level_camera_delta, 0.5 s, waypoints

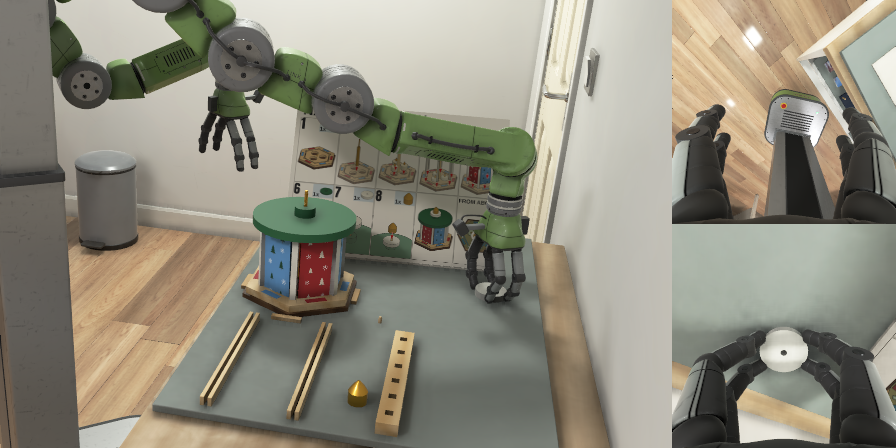R 322 628 1302, 0 100 0, -33 0 94, 38, tips 19 -26 146, 18 27 146, -18 26 146, -18 -28 146. L -202 534 1695, 0 100 0, 65 0 -76, 126, tips 18 74 147, 18 -74 147, -18 -74 147, -18 74 147. Base. Camera 657, 3 37 93, 100 -7 0

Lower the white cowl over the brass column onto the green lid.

R498485500500500500484t500504499i500492498m500494498r500508498 L500500500 B500500500
